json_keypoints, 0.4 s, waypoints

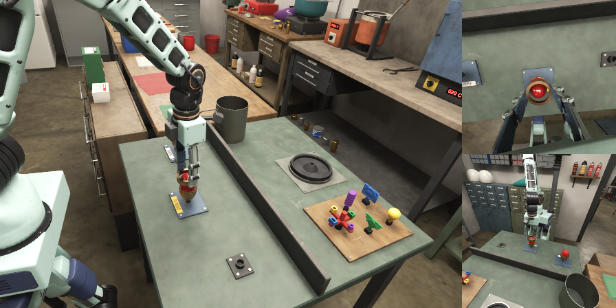R 403 147 118, 0 0 -100, 32 -95 0, 57. Base. Camera 316 -476 635, 26 77 -58, 96 -27 8
{"arm": {"points": [402.7, 146.8, 238.4, 390.2, 183.0, 118.3, 415.2, 110.1, 118.5]}, "base": [0.0, 0.0, 0.000]}

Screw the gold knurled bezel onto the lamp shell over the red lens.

{"arm": {"points": [404.2, 147.0, 227.5, 392.7, 181.6, 107.7, 415.9, 114.1, 107.3]}}
